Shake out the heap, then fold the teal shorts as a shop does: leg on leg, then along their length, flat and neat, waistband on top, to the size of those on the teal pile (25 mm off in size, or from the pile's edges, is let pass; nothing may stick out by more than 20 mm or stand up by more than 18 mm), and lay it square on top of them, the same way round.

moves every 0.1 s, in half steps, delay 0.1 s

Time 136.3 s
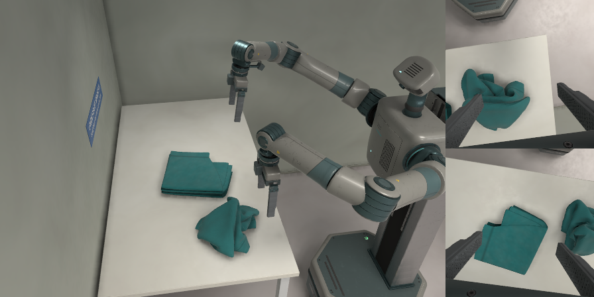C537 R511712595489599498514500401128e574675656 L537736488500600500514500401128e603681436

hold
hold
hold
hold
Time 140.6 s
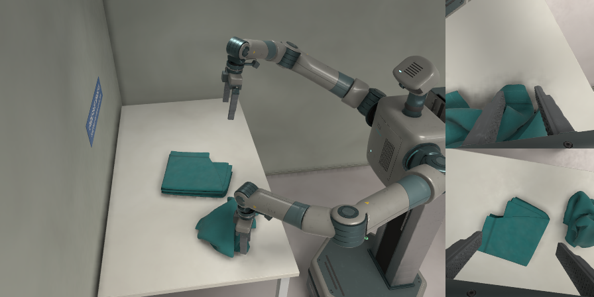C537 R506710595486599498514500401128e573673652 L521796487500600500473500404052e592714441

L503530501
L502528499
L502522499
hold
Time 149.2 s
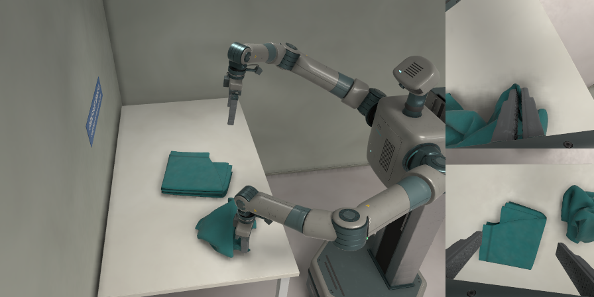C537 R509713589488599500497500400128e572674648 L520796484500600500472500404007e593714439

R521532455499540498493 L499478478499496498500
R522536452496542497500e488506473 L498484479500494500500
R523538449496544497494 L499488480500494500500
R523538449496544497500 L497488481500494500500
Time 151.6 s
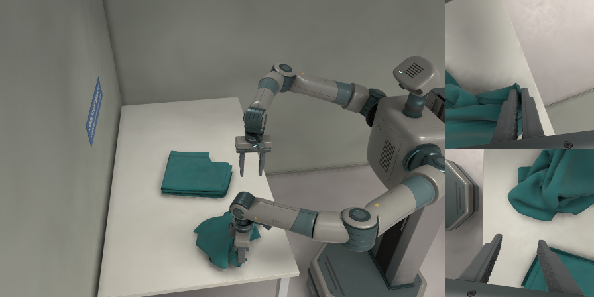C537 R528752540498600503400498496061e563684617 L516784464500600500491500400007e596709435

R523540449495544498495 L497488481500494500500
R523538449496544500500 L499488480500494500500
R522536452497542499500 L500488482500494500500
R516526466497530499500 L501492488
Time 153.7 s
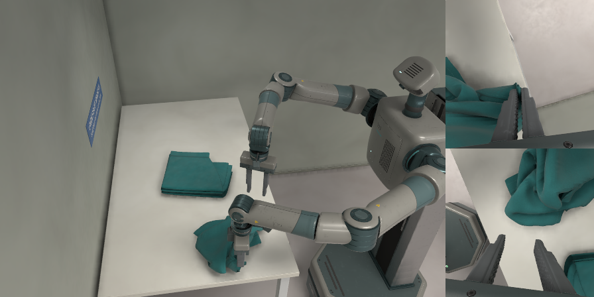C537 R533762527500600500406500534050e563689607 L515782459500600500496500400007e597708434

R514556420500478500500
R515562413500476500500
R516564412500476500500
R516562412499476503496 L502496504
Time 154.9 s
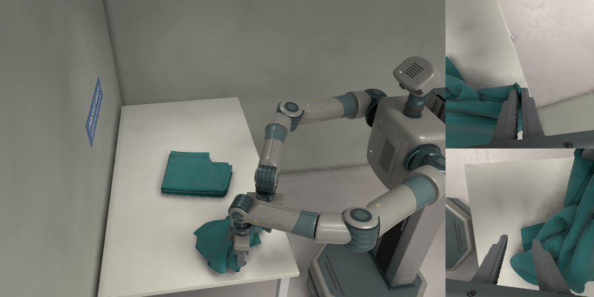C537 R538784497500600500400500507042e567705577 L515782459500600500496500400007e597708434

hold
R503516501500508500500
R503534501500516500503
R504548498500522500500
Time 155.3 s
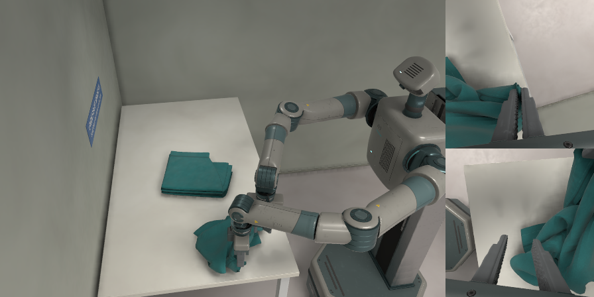C537 R538785497500600500400500509043e567705577 L515782459500600500496500400007e597708434

R504550498500522500500
R504546500500516500500
R503538501
R501530502
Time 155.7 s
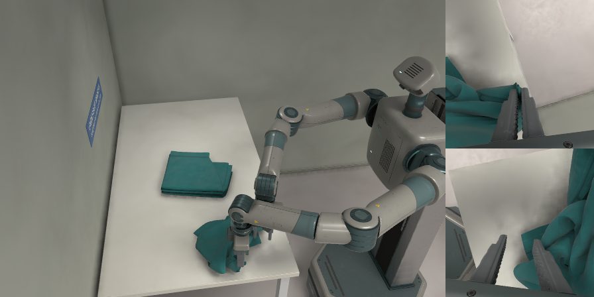C537 R538793497501600500402501520045e567710576 L515782459500600500496500400007e597708434

R499528503
R496520505
R489512506
R488506507
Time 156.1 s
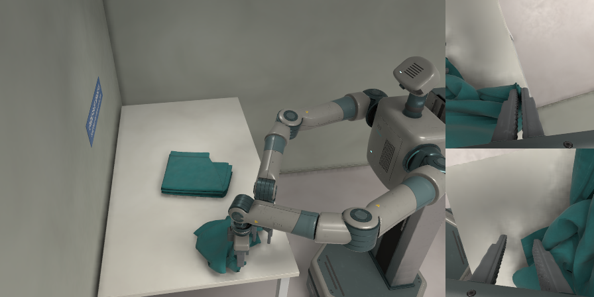C537 R537798497501600500402501521045e567713575 L515782459500600500496500400007e597708434

R486504508
R489506506
R496510505
R499512503
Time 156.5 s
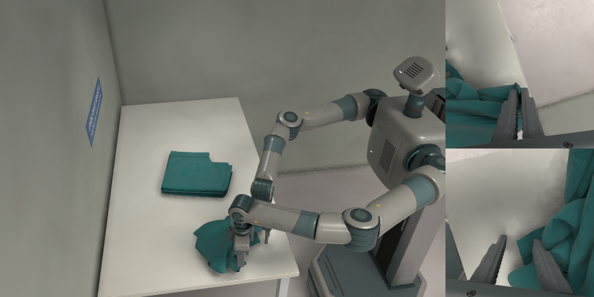C537 R535799497501600500402501521045e567715575 L515782459500600500496500400007e597708434

R501512502
R501508502
hold
hold
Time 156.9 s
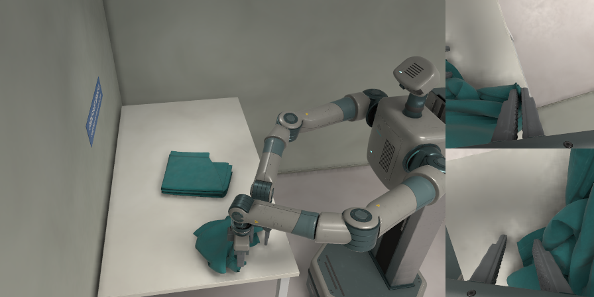C537 R535801497500600500402500521045e567716574 L515782459500600500496500400007e597708434

hold
R502502504500500500491
hold
hold
hold
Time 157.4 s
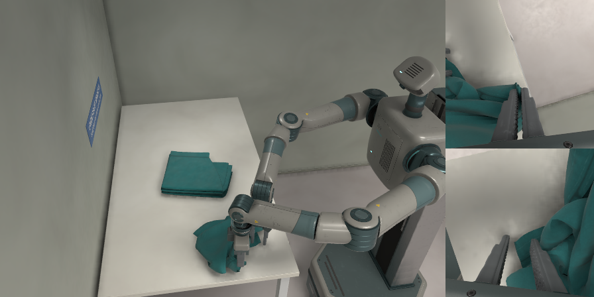C537 R535801497500600500402500521036e567716574 L515782459500600500496500400007e597709434

R504502503500500500491
hold
R504502503500500500490
hold
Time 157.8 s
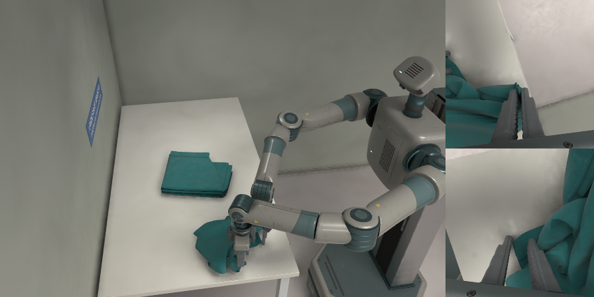C537 R535801497500600500402500521027e567716574 L515782459500600500496500400007e597708434

hold
hold
R504502503499502498491
hold
hold
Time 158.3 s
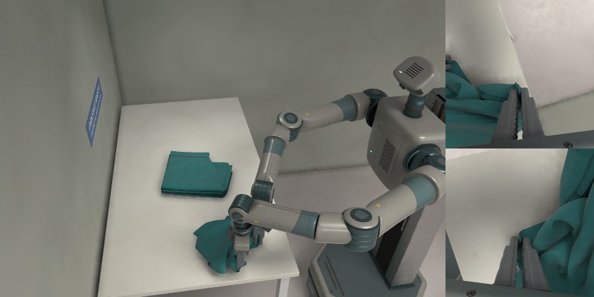C537 R534801497499600500402499521008e567716574 L515782459500600500496500400007e597708434

hold
R504502503500500500495
hold
hold
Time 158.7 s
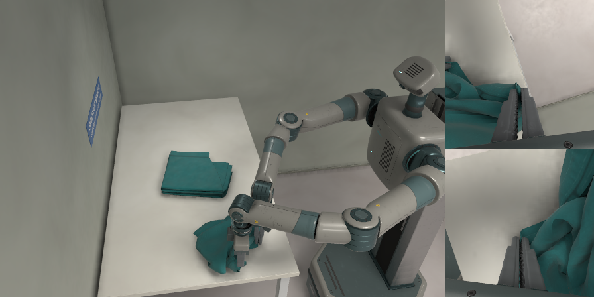C537 R535801497500600500402500521003e567716575 L515782459500600500496500400007e597708434

hold
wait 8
R510470506499490498500 L504474498500502500500
R516440512499480498500 L507452492e503474501
R520412516500472500500e493442522 L508432489501504502500
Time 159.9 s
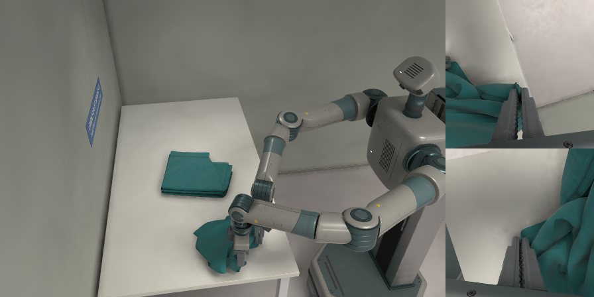C537 R535798498500600500401500517003e567714576 L515780458500600500496500400007e597707434

R522402520500470500500 L512426489
R522398520500470500500 L510424490500504500500
R522400520502470499500 L510426488500504500500
R518402522501466497500 L512424493
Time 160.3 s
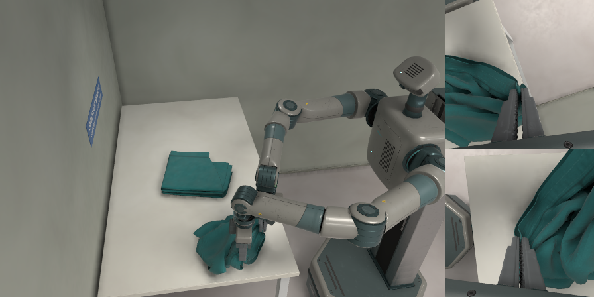C537 R538784500499600500400499502003e566705580 L516769456500600500494500400007e599702432

R514402526502462499500 L518422500500504500500
R512402527500458500500 L522420504
R510402531500456500500 L525418505
R510402531500456500500 L524418503500502500500e508458502
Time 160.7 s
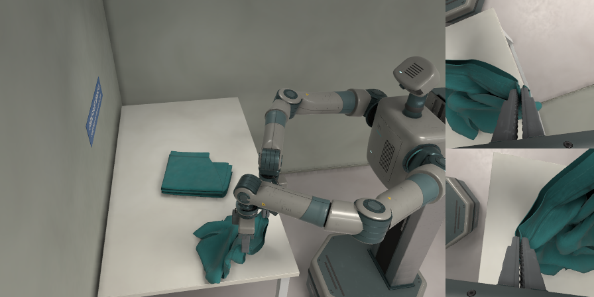C537 R540768504500600500402500481003e565696585 L519757456500600500492500400007e601697431

R510402531500456500500 L524420503
R509402529500456500500 L523420506499504498500
R512404530502456499500 L524418507
R509402529502456499500 L523418506
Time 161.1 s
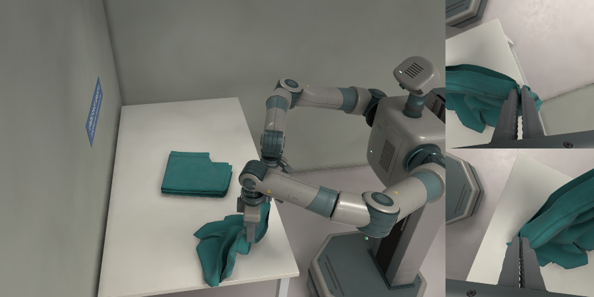C537 R541752508500600500410499457003e566687590 L522744456500600500491500400007e603690431

R510402531502456499500 L523418506500502500500
R510402531500456500500 L523420506
R510402531500458500500 L523420506500504500500
R510402531500458500500 L525418505e508460511
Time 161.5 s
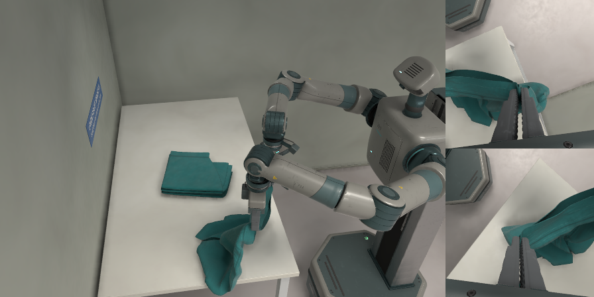C537 R543735514500600500425500433003e568678595 L526730456500600500489501401007e605683431

R510404531500458500500 L524418507
R507404535500456500500 L528416514498498501500e510452515
R502406542502458499500 L532414521500494500500e513442520
R498406547502458499500e524446515 L533412528500490500500e518434525
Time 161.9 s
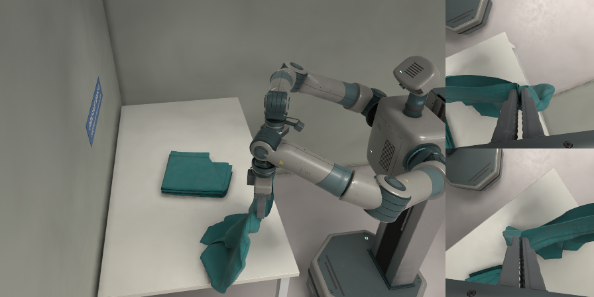C537 R543721518500600500441500419003e569673597 L530718458500600500489500401007e607677432

R497408549502458499500e529440516 L535410531500490500500e521428530
R497406549501458502500e534432516 L536410533498490501500e520430533
R499406548500458500500e534440513 L535410531498490501500e522428536
R497406549500458500500e537440510 L535410531500488500500e520436537
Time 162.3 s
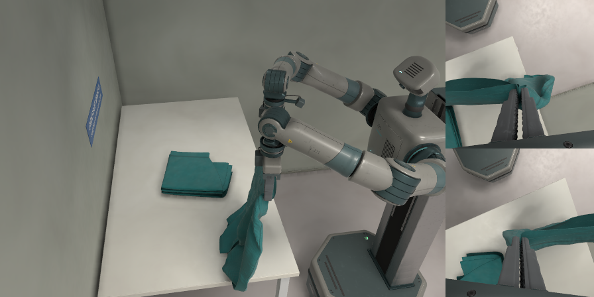C537 R542706525500600500462500407003e574663600 L535704463500600500494500400007e611665436

R497406549500458500500e540438506 L534410529500488500500e519436540
R495406550503458501500e542442502 L534412529500488500500e518438542
R496406552503458501500e541446496 L534412529498488501500e518442542
R496406552503458501500e539454493 L536412529497488499500e520442550
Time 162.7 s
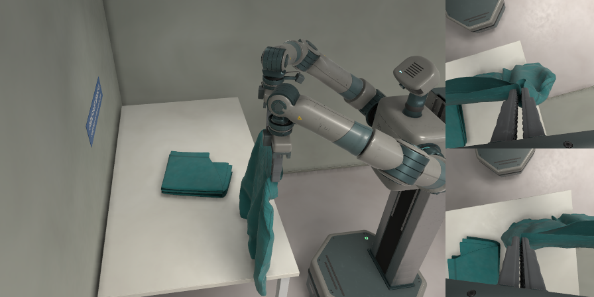C537 R541691532500600499485499401003e580653603 L540690468500600501501501400008e615654441

R496412548501460502500e536460487 L533416528497490499495e517446550
R498436535501472502500e526474486 L524440524500492500500e510462540
R501462522e515486490 L515466515500496500500e503482523
R502484508e504498491 Le497496511
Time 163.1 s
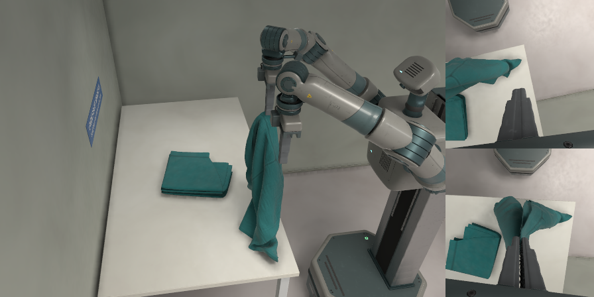C537 R541678539500600500506500400003e587645602 L545678472500600500507500400000e620644449

Re500502491
hold
hold
hold
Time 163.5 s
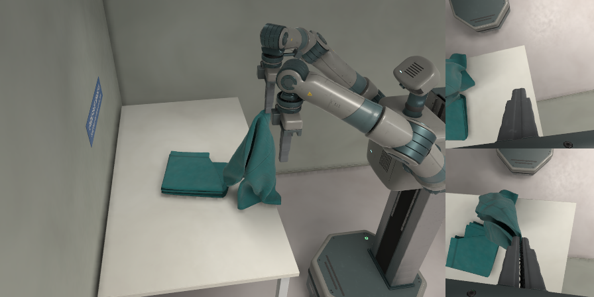C537 R540677539500600501506501400003e587644602 L545677471500600500507500400000e620644449

hold
hold
hold
hold
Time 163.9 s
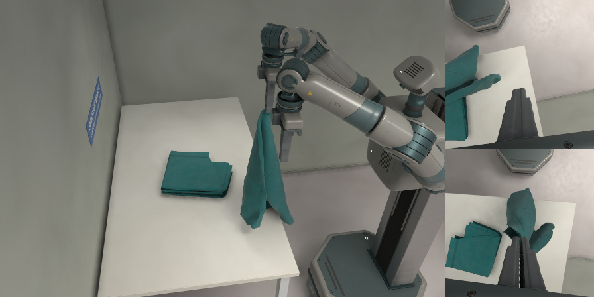C537 R541677539500600501506501400003e587644602 L545677472500600500507500400000e620644449

hold
hold
hold
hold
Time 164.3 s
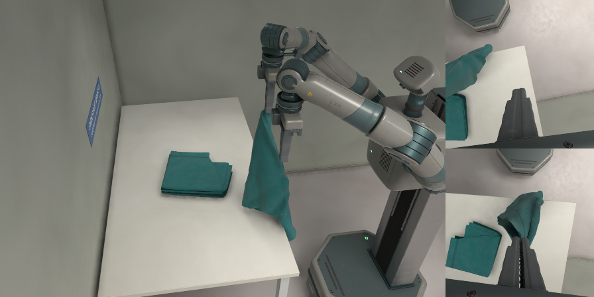C537 R540677539500600501506501400003e587644602 L545677472500600500507500400000e620644449

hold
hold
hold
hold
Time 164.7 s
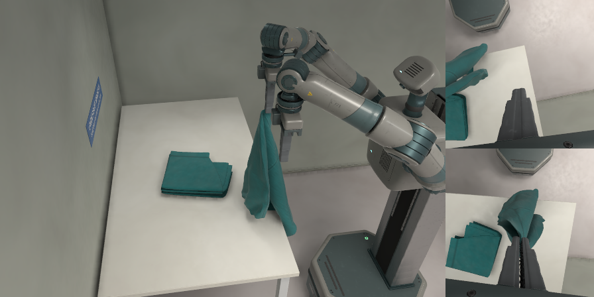C537 R540677539500600501506501400003e587644602 L545677472500600500507500400000e620644449

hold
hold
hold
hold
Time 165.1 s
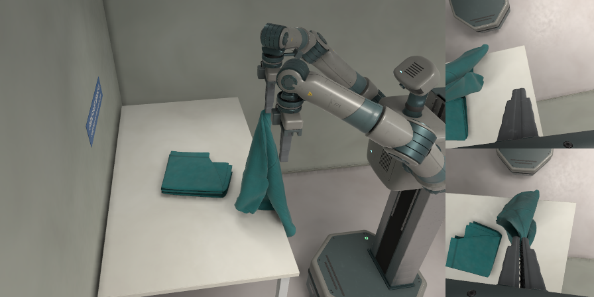C537 R540677539500600501506501400003e587644602 L545677472500600500507500400000e620644449

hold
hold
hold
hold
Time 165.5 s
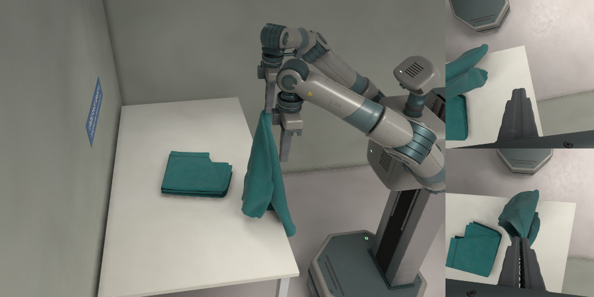C537 R540677539500600501506501400003e587644602 L545677472500600500507500400000e620644449

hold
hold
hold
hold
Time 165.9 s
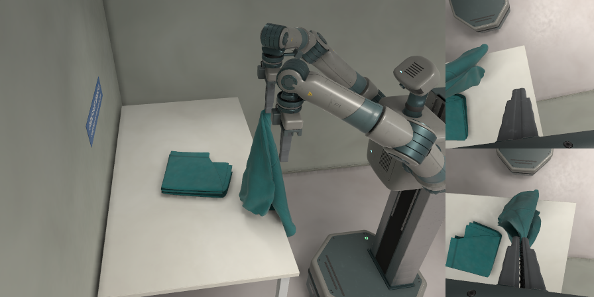C537 R540677539500600501506501400003e587644602 L545677472500600500507500400000e620644449

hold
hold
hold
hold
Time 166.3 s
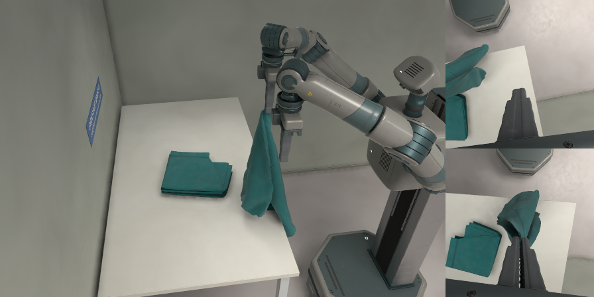C537 R540677539500600501506501400003e587644602 L545677472500600500507500400000e620644449

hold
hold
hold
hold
